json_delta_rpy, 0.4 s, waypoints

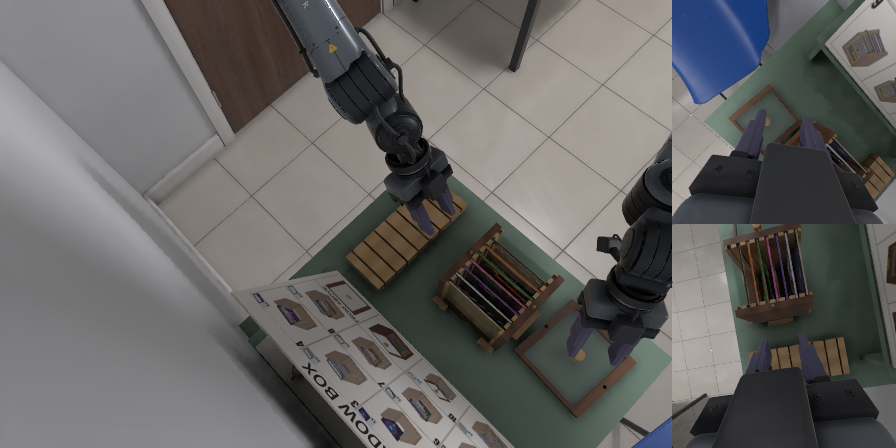R 371 69 166, 0 48 -88, 100 0 0, 40. L 368 380 181, 40 21 -89, 58 -81 7, 49. Base. Camera 668 272 1039, -18 -33 -93, -73 68 -10

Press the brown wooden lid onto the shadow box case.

{"right": {"position": {"x": 5.8, "y": -8.1, "z": 1.7}, "rotation": {"roll": 0.0, "pitch": 0.0, "yaw": 0.1}}, "left": {"position": {"x": -28.2, "y": 5.0, "z": -82.8}, "rotation": {"roll": 3.7, "pitch": 1.5, "yaw": -4.1}, "grip": 0.48}, "base": {"forward": 0.0, "left": 0.1, "turn_left": 0.0}}
